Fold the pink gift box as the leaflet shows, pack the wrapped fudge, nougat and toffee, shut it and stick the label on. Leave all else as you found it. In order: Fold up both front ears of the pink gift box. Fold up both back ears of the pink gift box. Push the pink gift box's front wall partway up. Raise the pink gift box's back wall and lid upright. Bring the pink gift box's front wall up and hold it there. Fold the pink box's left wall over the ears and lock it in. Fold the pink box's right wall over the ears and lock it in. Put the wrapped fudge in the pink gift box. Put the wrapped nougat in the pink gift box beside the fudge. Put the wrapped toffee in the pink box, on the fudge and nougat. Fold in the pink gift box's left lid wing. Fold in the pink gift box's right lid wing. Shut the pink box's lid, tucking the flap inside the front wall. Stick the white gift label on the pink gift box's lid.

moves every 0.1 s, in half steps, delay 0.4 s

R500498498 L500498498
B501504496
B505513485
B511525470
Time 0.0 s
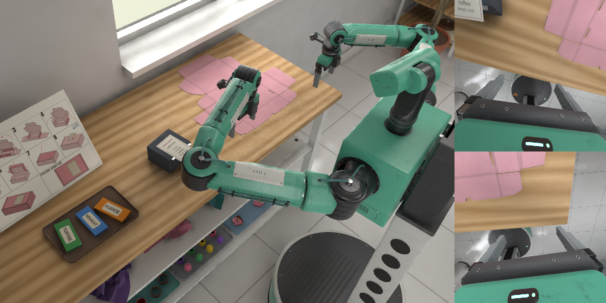C548 R612789617500600500563500578110e704748631 L528784536500600499563500577110e495741450

B517536456
B521545446
B524551439
B526555433
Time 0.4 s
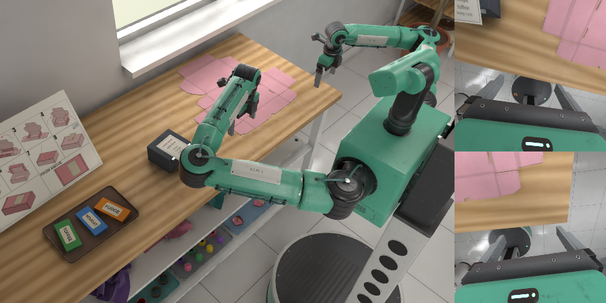C548 R614789617500600500566500576110e704748629 L528784538500600499566501575110e492741452

B526556431
B525553435
B523548442
B518540452
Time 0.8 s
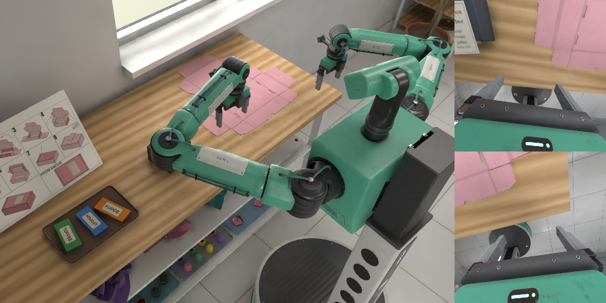C548 R617789611500600500577500564110e708748610 L518784548500600499577500563110e472741467

B513529465
B507517479
hold
hold
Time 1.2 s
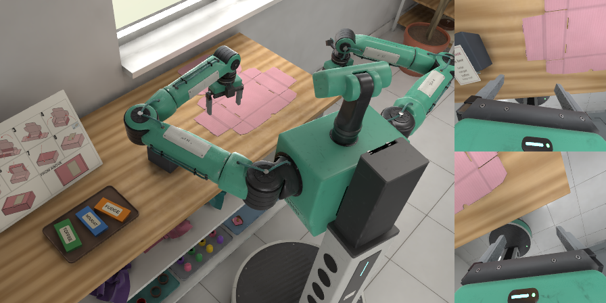C548 R620789604500600500588500548110e710748585 L511784561500600499588500548110e450741492

hold
hold
hold
hold
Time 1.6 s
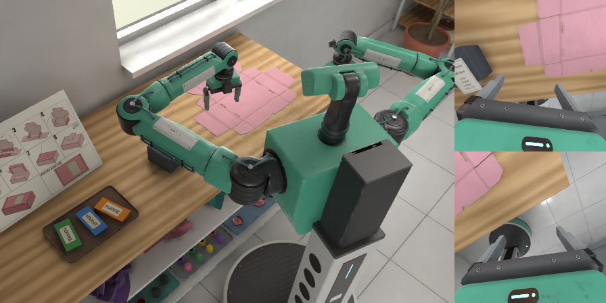C548 R621789602500600500590500543110e710748576 L510784564500600499590500543110e444741501

hold
hold
hold
R497498495500500502500
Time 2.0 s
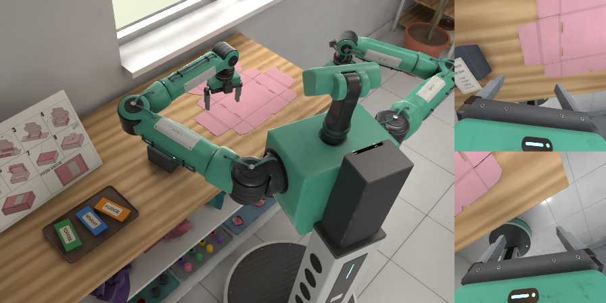C548 R621789602500600500590500543110e710748576 L510784564500600499590500543110e444741501

R492498492497500503500
R488498487492500507500
R483498482490500510500
R477496476487500513500
R471494473484500515500e495496503
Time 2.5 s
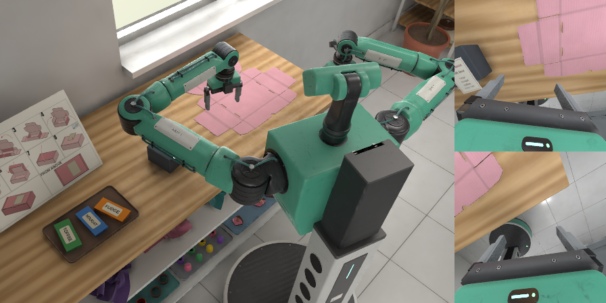C548 R621789602499600500590501543110e710748576 L511784564500600499590500543110e444741501

R466492470482500518500e495494503
R461486465476502523500e500498500
R455480461474504527500e502498498
R451474461471504528500e502500500
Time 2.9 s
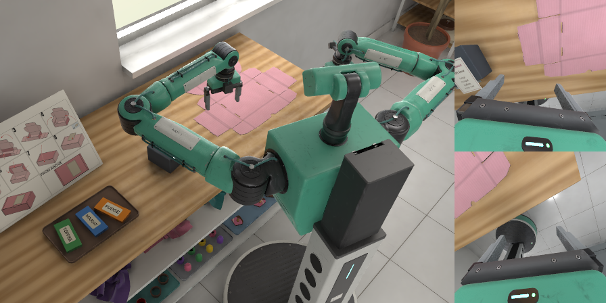C548 R617789599492599492590510543110e710748576 L511784564500600499590500543110e444741501

R447468460469506530500e498498502
R443458461466510533500e500496500
R442446467464514535500e500498500
R442436473461516537500
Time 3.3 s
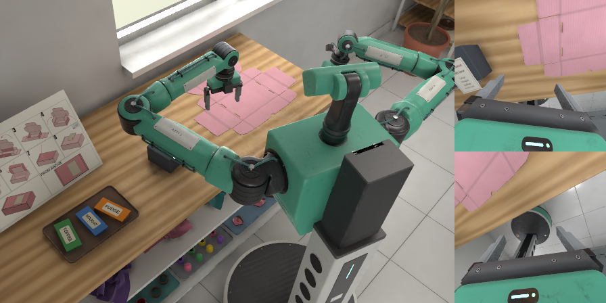C548 R609787592476594476587532538110e710747576 L511784564500600499590500543110e444741501

R443428481461520538500e500498498
R441418491456524540500e502498498
R444408504455528539500e500496498
R448404521451532538500e502498498
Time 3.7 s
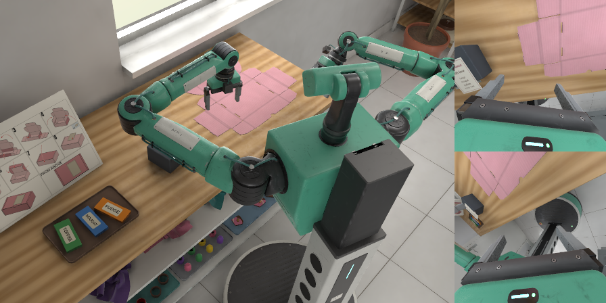C548 R597778584453577457578559521110e710747576 L511784564500600499590500543110e444741501

R455402539451536536500e502502498
R463404555449538536500e500496498
R472408572446542533500e502502498
R481416588443544528500e500500498
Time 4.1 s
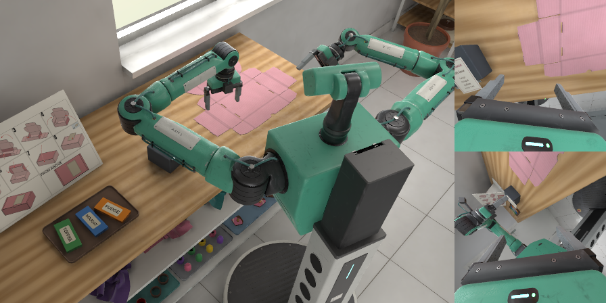C548 R585761582427545448558580487110e710746575 L511784564500600499590500543110e444741501

R487428604439546526500e498496502
R488440620434548520500e494502507
R479454631423550516500e482500518
R468476628416546508500e466498532
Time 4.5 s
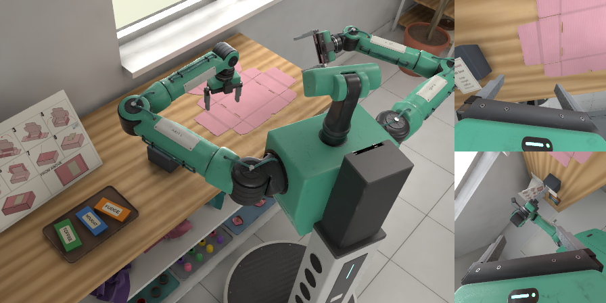C548 R577741594408505461528578444110e711746574 L511784564500600499590500543110e444741501

R454494615411542503500e456498540
R450510596411538503500e450500542
R450526577412534501500e441504544
R451542563412532499500e442506542
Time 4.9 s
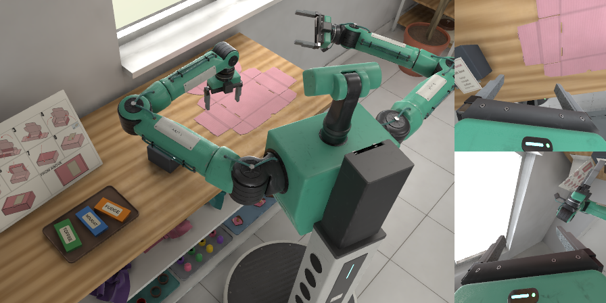C548 R574728619402480499492541409110e710745576 L511784564500600499590501543110e444741501

R455554545413532497500e438508542
R463564531413532495500e438506538
R472576516418530492500e446506531
R487582512423532485500e451500526
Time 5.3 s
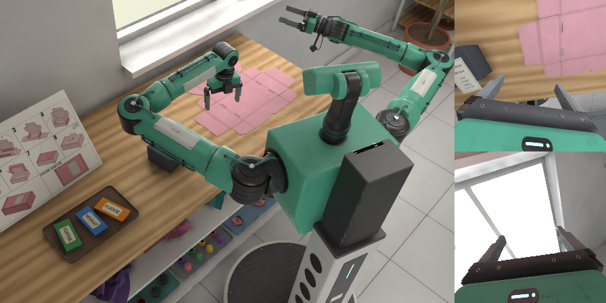C548 R563730642407491536466477409110e699745584 L511784564500600499590501543110e444741501

R510586510429534478500
R533586507436534474500
R551584503441536471500
R560574497446536468500e480482508
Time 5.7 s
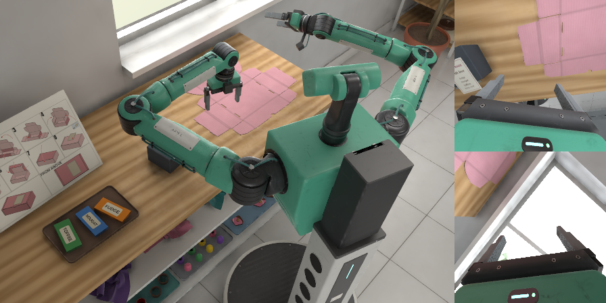C548 R555744650418524551448431449110e688746592 L511784564500600499590500543110e444741501

R564564489450534468500e478476507
R563550483455530470500e480476506
R562542477460528469500e480480506
R559530474463526471500e480482506
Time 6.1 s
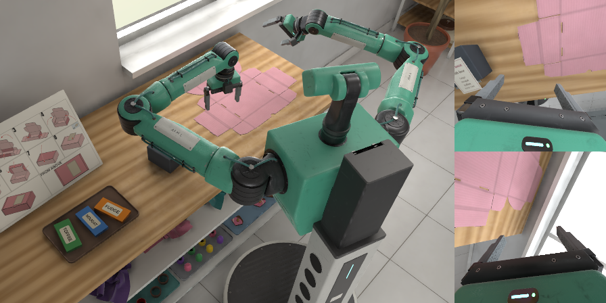C548 R561763652439563548429429502110e681744595 L511784564500600499590500543110e444741501

R556522469465524474500e480484506
R550512470471520475500e483484504
R543506473474516478500
R539500474478514481500
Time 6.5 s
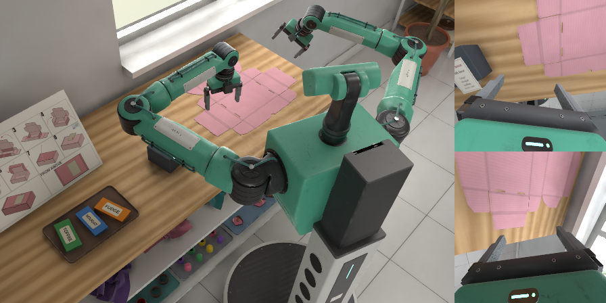C548 R574776650465588533421454540110e679739595 L510784564500600499590500543110e444741501

R534500477481512484500
R527498479485510486500
R520496484488508489500
R515494487490506492500
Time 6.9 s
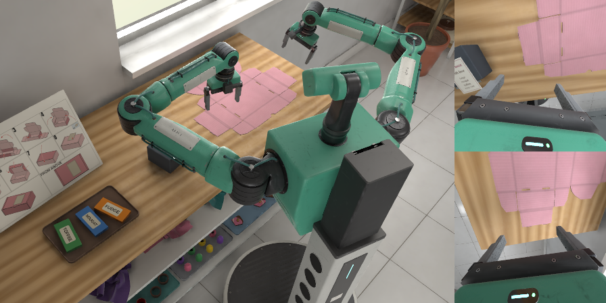C548 R585779644486598514422480560110e677736596 L510784564500600499590500543110e444741501

R508496492495504495500e491492502
R503496495498502498500
hold
hold
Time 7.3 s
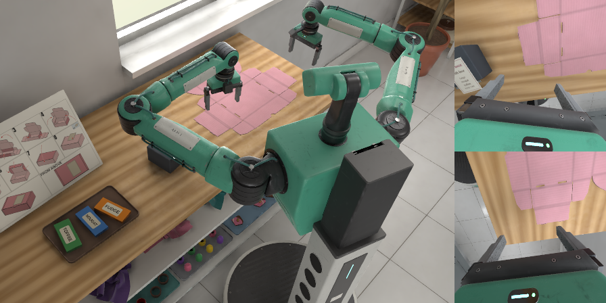C548 R591780640497600503426496568110e676735596 L511784564500600499590500543110e444741501

hold
hold
hold
R499498496
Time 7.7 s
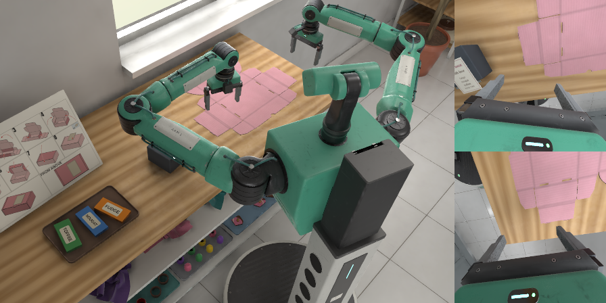C548 R593779639500600500428500569110e675734596 L511784564500600499590500543110e444741501

hold
R499496496
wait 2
R500524498 L507510497500518500500
R502556498 L513522497500540500500
R503586497500498498500 L519534496500560500500
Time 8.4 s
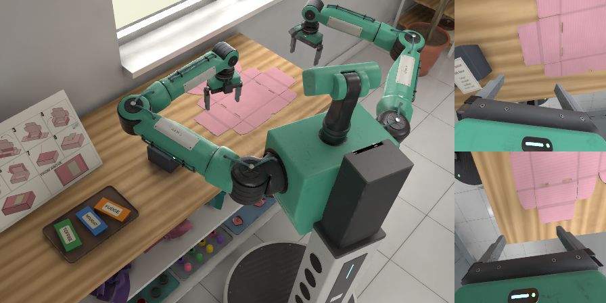C548 R592779639500600500428500569110e675734596 L511784564500600499590500543110e444741501

R503602497502498498460e494536507 L525540497502574500460
R499612494506500493460e492534507 L528544496502582500460
R499606494512500490460e481534510 L526542495500580500460
R497588493515500489460e475528511 L523544497500580500460
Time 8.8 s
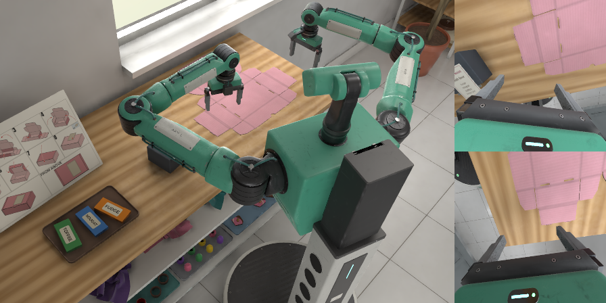C548 R592785638500600500428500569110e676736596 L512787564500600499595500530110e444743502

R495566493513500488460 L523550497500578500460
R497530495508500493460 L521562498495560505460e521526527
R499508496502500498471 L516576500490540510473e527524535
L514574501487520512500
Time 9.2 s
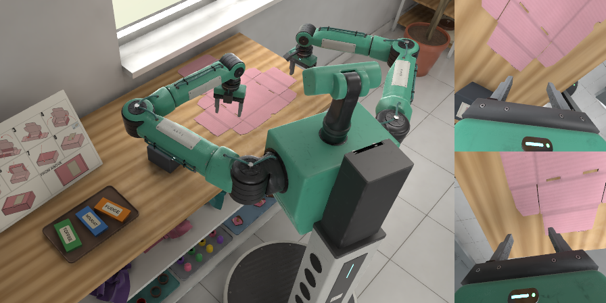C548 R592808638504600504427500569069e675744597 L517796564500600499596500473067e446748505

L508562502488504510500
R500498498 L502536500492500507500
L498510498
hold
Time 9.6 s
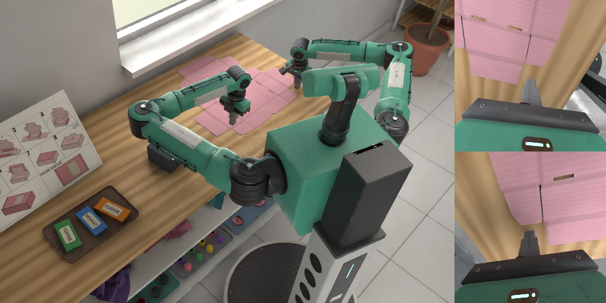C548 R592818637510599510427500569000e672747598 L522810564496600496574500433000e450754510

hold
hold
hold
hold
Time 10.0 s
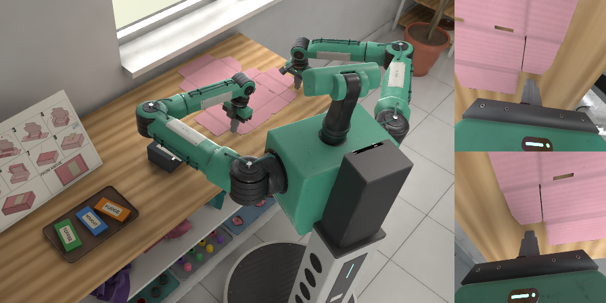C548 R592818638510599510427500569000e672746598 L523819564491599490572500431000e453758514

L498496498
hold
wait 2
R494500501510500490500 L502510498490500510500
R489502502520498482500 L502522498482500518500
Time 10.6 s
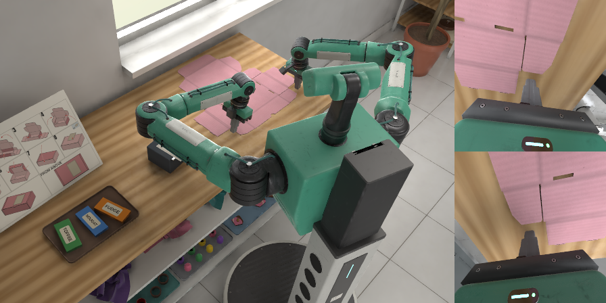C548 R592818638510599510427500569000e672746598 L523818564491599490572500431000e453758514

R492508500515498487500 L502522500487500513500
R496512499505500495500 L500516498
R501508496 L501508496
hold
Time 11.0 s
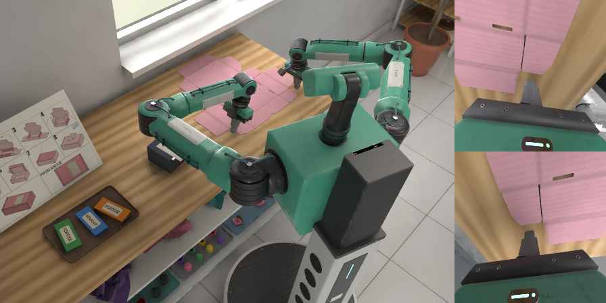C548 R591818638514598515427500569000e671746599 L523820564486598485572500431000e455758516

R500498498
hold
hold
R500500498
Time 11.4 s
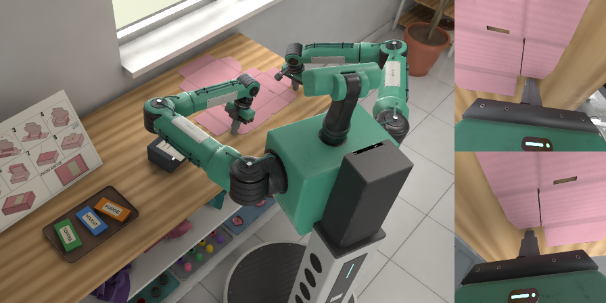C548 R591820638518596519427500568000e667746600 L523822565482597481572500431000e459759520

R500502498
R500502498
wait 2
R497500497 L502502498
R495498495 L506498501
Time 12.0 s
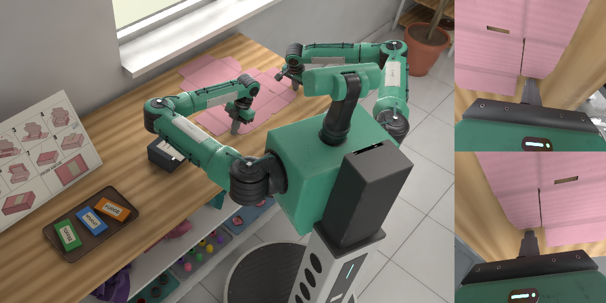C548 R591820638518597519427500568000e667747600 L523822565482597481572500431000e459759520

R488498487 L511498506
R485498482 L514498511
hold
R492500490
L505498503
hold
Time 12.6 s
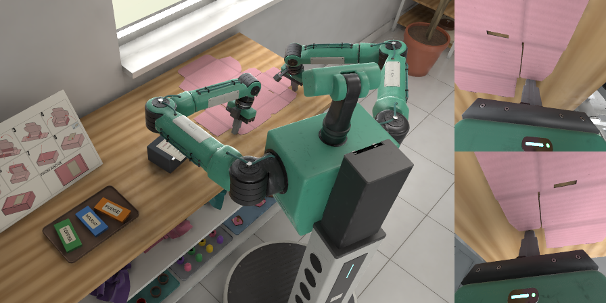C548 R589820637518596519427500569000e667747600 L524822566482596481572500431000e460759521

R492498490
R492496490 L505496503
R492492490 L505492503
R492488490 L505486503502500498500
R492486488500498500500 L507484504500498500500
R498490483 L513490497
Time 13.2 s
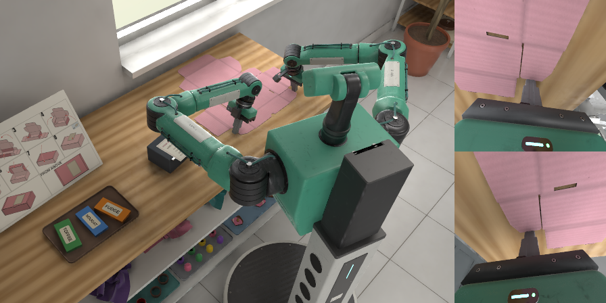C548 R589820637519596520428500569000e666747600 L525822566481596480572500431000e461759522

R505494477 L519494490
R515498469 L529496482
R520498465e524496493 L533496479
R517498467498500502500e520496494 L531498480
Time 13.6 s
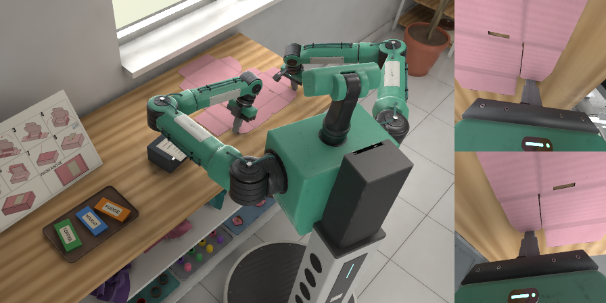C548 R589819636520596521427500569000e666746600 L525820566480596479573500431000e461758522

R510498472e511500496 L524498485
R502494480e502500498 L516494493e505490505
R495486487500498498500 L512484503500500500500e508472510
R491476486505498495500 L511474506497500503500e518454518
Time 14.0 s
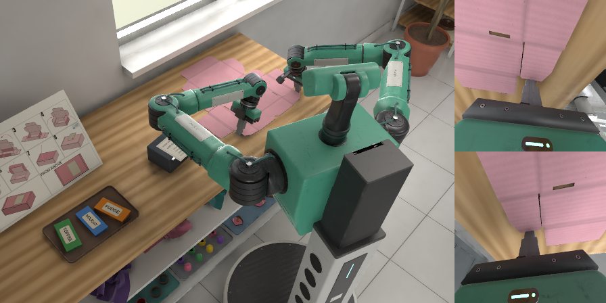C548 R593818633520596521427500569000e671745599 L529820562480596478573500432000e462758523

R488474487e489496504 L509474506497500503500e521448517
R498488498492500507500e507498497 L500486498508500493500e490456492
R508504508482500517500 L488502487518500483500e455480461
R510504508487500513500 L487506485514500485500
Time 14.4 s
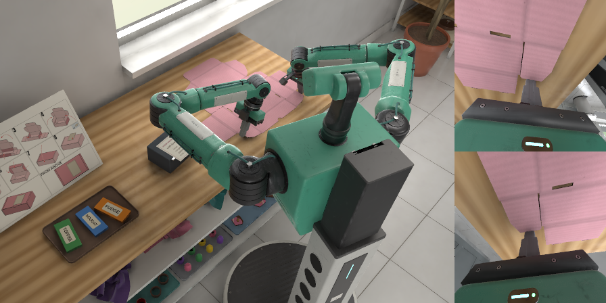C548 R596817630521595522427500569000e673744598 L531819560479595478573500431000e464755525

hold
hold
hold
R502518502490500510500 L498518498510500492500
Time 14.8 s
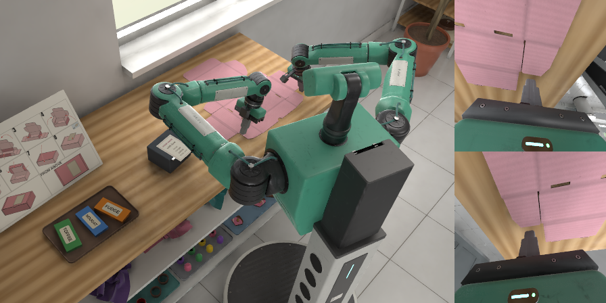C548 R596815630518597519427500569000e675743597 L531816559482596481573500432000e462747523

R499534504480500518500 L499534496520500482500
R493528496480500518500 L506528501523500480500
R485510486482498517500 L512508511518500483500
R489492485487500512500 L510492510511500488500
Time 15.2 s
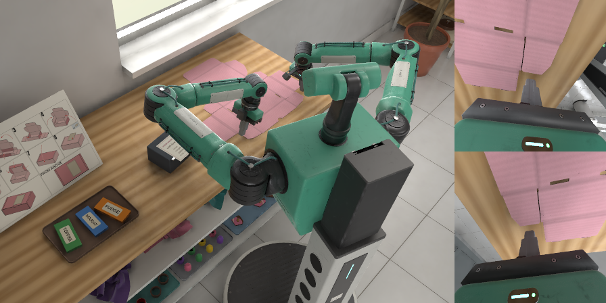C548 R597815631515597517427500568000e676744597 L531817559485597483573500431000e460747521

R490482488492500507500 L508482508508500492500
R488476487492498507500 L508474508510500492500
R487476485492498510500 L510474508510500490500
R488486487 L507484508508500493500
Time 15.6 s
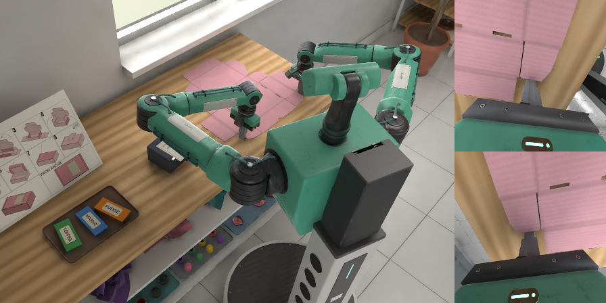C548 R595820631505600504427500568000e679748596 L531822559496600496573500431000e454752515

L505494505
R492500490498500502500
hold
L503500503
